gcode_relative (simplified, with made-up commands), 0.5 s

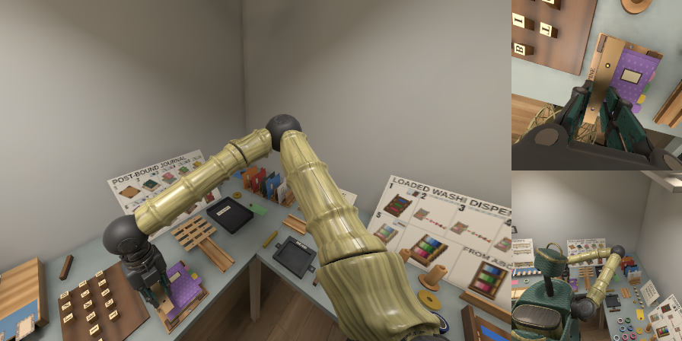R 487 79 83, -8 -2 -100, 34 -94 -1, 23. Base. Head -29 30. Camera 129 -44 634, 76 -42 -50, -49 -87 0

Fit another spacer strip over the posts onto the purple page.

G91 G1 X-0.3 Y-0.2 Z-30.9 A0.0 B0.0 C0.0 S19.5
